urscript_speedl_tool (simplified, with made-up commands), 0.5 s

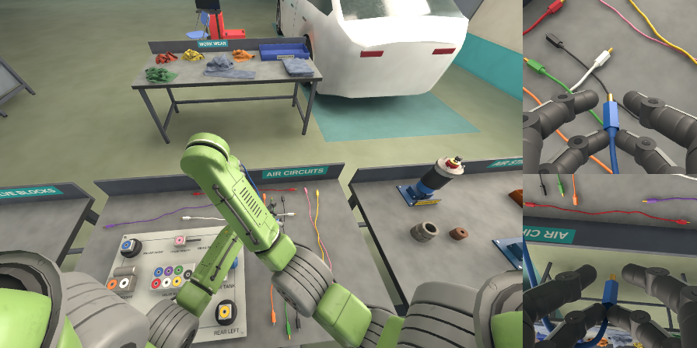R -106 472 381, -1 84 54, -98 9 -16, 19, tips 18 -18 147, 18 18 147, -18 5 143, -18 -11 147. L 59 759 357, 48 79 38, 65 -3 -76, 19, tips 18 18 146, 18 -17 147, -18 -7 146, -18 11 146. Base. Camera 894, 0 78 63, 100 0 0

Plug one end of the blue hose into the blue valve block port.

right: speedl(in_tool([0.000, -0.006, 0.001, 0.00, 0.00, 0.00]), a=5)
right: rq_move(215)
right: set_thumb([0.000, 0.000, 0.000])
right: set_index([0.000, 0.000, 0.000])
right: set_middle([0.000, 0.000, 0.000])
right: set_ring([0.000, 0.000, 0.000])
left: speedl(in_tool([0.002, 0.002, 0.002, 0.00, 0.00, 0.00]), a=5)
left: rq_move(216)
left: set_thumb([0.000, 0.000, 0.000])
left: set_index([0.000, 0.000, 0.000])
left: set_middle([0.000, 0.000, 0.000])
left: set_ring([0.000, 0.000, 0.000])
set_base([-0.002, 0.017, 0.011])
